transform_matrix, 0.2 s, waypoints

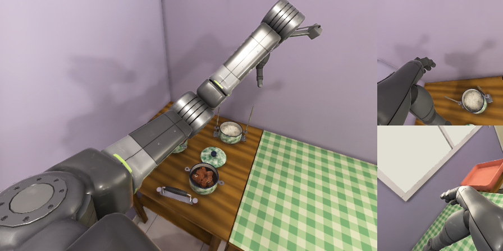R 322 -427 1223, 77 59 -26, 62 -79 5, 96, tips 15 -12 123, 21 106 124, 4 106 125, -13 107 122, -28 104 102. L 653 228 1162, 5 6 -100, -78 -62 -8, 96, tips 16 31 112, 21 -123 113, 4 -124 114, -13 -124 110, -28 -117 92. Base. Head 38 42. Camera 63 50 1439, 58 46 -67, 62 -78 -1
right matrix: 0.177 0.615 0.768 0.322 0.194 -0.787 0.586 -0.427 0.965 0.045 -0.259 1.223; gripper: 0.096; thumb: 0.015 -0.012 0.123; index: 0.021 0.106 0.124; middle: 0.004 0.106 0.125; ring: -0.013 0.107 0.122; little: -0.028 0.104 0.102
left matrix: 0.624 -0.780 0.052 0.653 -0.781 -0.622 0.056 0.228 -0.011 -0.076 -0.997 1.162; gripper: 0.096; thumb: 0.016 0.031 0.112; index: 0.021 -0.123 0.113; middle: 0.004 -0.124 0.114; ring: -0.013 -0.124 0.110; little: -0.028 -0.117 0.092
base: 0.000 0.000 0.000
head: 0.669 0.729

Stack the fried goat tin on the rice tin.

right matrix: 0.174 0.615 0.769 0.322 0.194 -0.787 0.585 -0.426 0.965 0.047 -0.256 1.223
left matrix: 0.391 -0.919 0.058 0.579 -0.921 -0.389 0.035 0.229 -0.010 -0.067 -0.998 1.084; thumb: 0.015 0.030 0.112; index: 0.021 -0.122 0.113; middle: 0.003 -0.123 0.114; little: -0.029 -0.119 0.090
head: 0.666 0.726
